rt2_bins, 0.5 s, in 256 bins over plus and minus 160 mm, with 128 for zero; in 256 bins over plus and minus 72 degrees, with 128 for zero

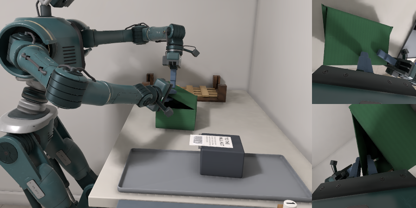R 502 -20 121, 46 86 -19, -41 2 -91, 19. L 505 39 145, -2 -27 -96, -9 -96 27, 0. Base. Camera 519 -1150 410, -6 96 -28, 100 7 2

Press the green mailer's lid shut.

0 109 84 136 128 128 128 212 128 128 128 128 128 128 255 128 128 128
